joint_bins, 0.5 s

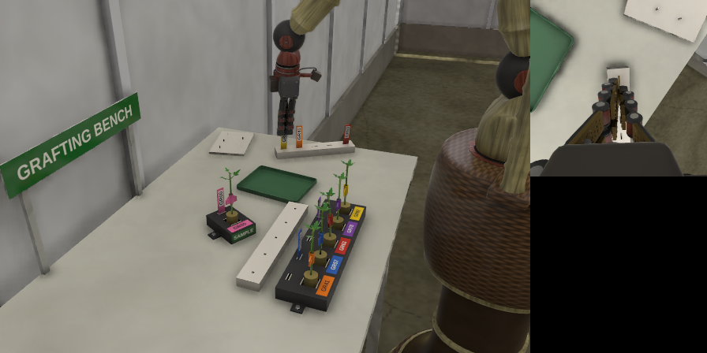R joints -17 16 35 88 -13 37 -22, 609 135 94, 12 -10 -99, 74 -65 16, 1. Torso joints 247. Base. Camera -208 1210 669, 56 -68 -48, -77 -63 -1

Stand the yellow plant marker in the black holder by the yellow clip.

126 120 124 132 130 136 126 0 128 128 128 128
